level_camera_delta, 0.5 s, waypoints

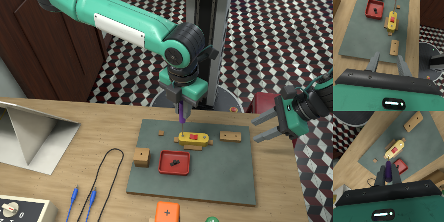R 19 540 451, 0 100 0, 77 0 -64, 16. L 222 600 427, -66 75 8, 12 0 99, 46. Camera 700, -3 77 64, 100 4 0

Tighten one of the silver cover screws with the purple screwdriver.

R501502499500520500484 L500500500500500501500
